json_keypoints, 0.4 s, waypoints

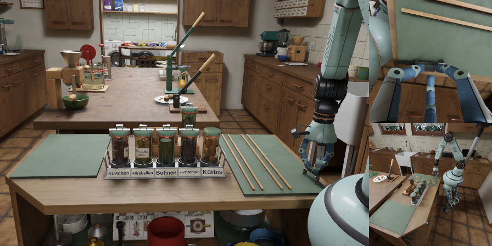R -322 -212 53, -1 0 -100, -94 -33 1, 22, tips 0 -22 147, 17 10 148, -14 8 147. Base. Camera 646 -57 465, -79 -53 -30, -57 82 3
{"arm": {"points": [-321.7, -211.6, 172.7, -302.3, -204.9, 52.6, -342.3, -218.9, 52.8], "thumb": [0.0, -21.9, 147.0], "index": [16.6, 10.3, 147.7], "middle": [-14.0, 8.1, 146.8]}, "base": [0.0, 0.0, 0.000]}

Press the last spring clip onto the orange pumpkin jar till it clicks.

{"arm": {"points": [-321.8, -211.6, 172.4, -304.9, -205.8, 52.3, -339.8, -217.9, 52.5], "thumb": [0.0, -22.5, 146.7], "index": [16.6, 10.0, 146.9], "middle": [-6.0, 3.3, 147.0]}, "base": [-0.1, 0.0, 0.000]}
